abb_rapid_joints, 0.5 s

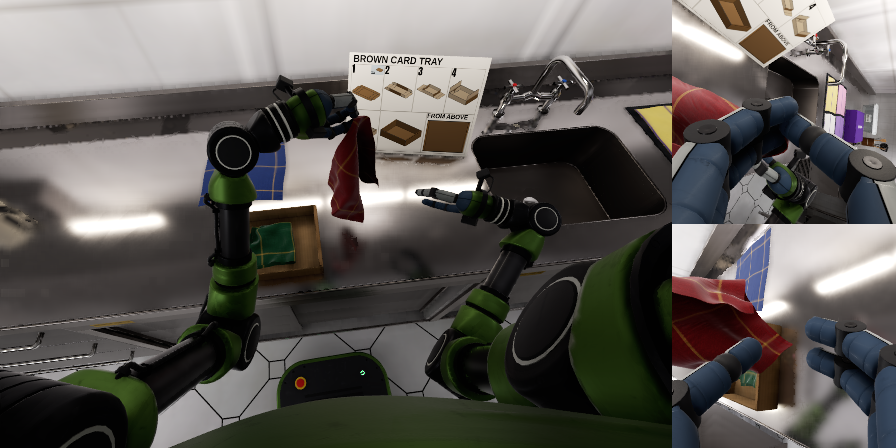R joints 44 -1 105 103 -107 80, 483 -292 192, 62 64 -46, 11 -64 -76, 29, tips 0 -24 145, 12 22 147, -12 23 147. L joints -19 16 126 62 -60 131, 549 -104 407, 47 -73 -51, 0 -57 82, 0, tips 0 5 146, 12 0 146, -12 -5 148. Torso joints 725. Base. Camera 98 -11 813, 48 -7 -88, -15 -99 0
T_ROB_R: MoveAbsJ [43.7,-0.6,105.1,103.1,-106.7,79.7], vmax, fine, tool0;
T_ROB_R: g_MoveTo 28.9;
T_ROB_R: Set_thumb [0.0,-23.5,145.5];
T_ROB_R: Set_index [11.5,22.4,146.6];
T_ROB_R: Set_middle [-11.5,22.5,146.8];
T_ROB_L: MoveAbsJ [-18.6,16.0,125.7,61.7,-59.9,130.8], vmax, fine, tool0;
T_ROB_L: g_MoveTo 0.0;
T_ROB_L: Set_thumb [0.0,5.3,145.6];
T_ROB_L: Set_index [11.5,0.2,146.1];
T_ROB_L: Set_middle [-11.5,-4.9,148.5];
Set_torso [725.2];
Set_base [0.0,0.0,0.0];

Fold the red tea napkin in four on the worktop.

T_ROB_R: MoveAbsJ [37.4,-5.0,114.1,92.8,-105.6,63.0], vmax, fine, tool0;
T_ROB_R: g_MoveTo 28.7;
T_ROB_R: Set_thumb [0.0,-23.6,145.6];
T_ROB_R: Set_index [11.5,22.3,146.7];
T_ROB_R: Set_middle [-11.5,22.4,146.9];
T_ROB_L: Set_thumb [0.0,-9.0,138.2];
T_ROB_L: Set_index [11.5,9.6,141.3];
T_ROB_L: Set_middle [-11.5,10.1,141.5];
Set_base [0.0,0.1,0.0];
